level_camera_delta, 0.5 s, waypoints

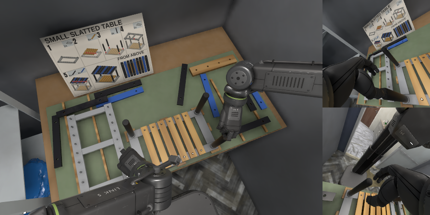R 233 603 178, 0 100 0, -6 0 -100, 43, tips 12 12 104, 20 67 105, 5 67 105, -8 33 56, -18 33 50. L -68 603 68, 0 100 0, 75 0 -67, 42, tips 12 -12 104, 20 -67 105, 6 -67 105, -9 -33 55, -18 -33 50. Base. Camera 847, 2 92 38, 100 -2 0

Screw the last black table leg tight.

R498502505500500500501t500500500i500500500m500500500r500500499l500500500 L498502506500500500501t500500500i500500500m500499500r500500500l500500500 B472500501
